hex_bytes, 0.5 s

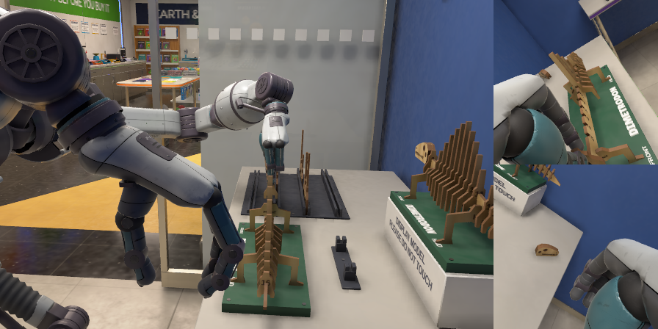R -74 241 404, 0 100 -1, 100 0 -7, 50, tips 22 23 153, 30 93 155, 6 94 154. L 70 329 1024, 2 100 -6, -8 6 100, 0, tips 22 -46 153, 25 -68 155, 9 -56 78. Base. Camera 489, 0 28 96, 100 -1 0

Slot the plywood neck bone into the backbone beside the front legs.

80080080080080080093D80080080080080080080080080080680D8E5800800800FFF800800800800800800800800800800800800
